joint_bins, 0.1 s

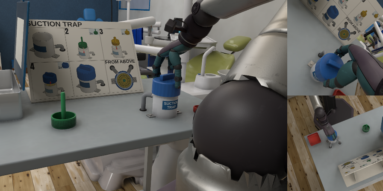R joints 94 47 67 91 -34 36 -19, 471 -370 112, 0 0 -100, 99 -13 0, 80, tips 18 0 125, 23 95 125, 4 94 125, -9 40 59, -21 40 53. Torso joints 625. Camera -52 284 312, 66 -70 -29, -72 -70 5

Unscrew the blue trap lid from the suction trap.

127 137 135 120 129 142 108 172 128 128 128 128 128 128 128 128 128 128 128 128 128 128 128 128
